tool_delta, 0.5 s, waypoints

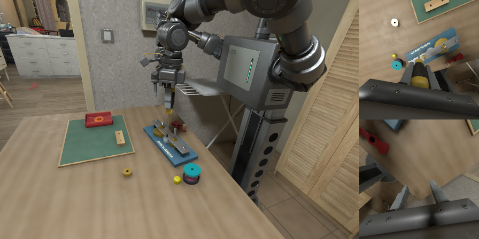R -75 352 940, 0 100 0, -100 0 7, 54. L -17 239 566, 0 100 0, 17 0 98, 29. Base. Camera 462, 4 47 88, 100 -8 0

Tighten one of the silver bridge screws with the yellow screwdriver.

R500499500499499500500 L429483509500500476472 B500500500
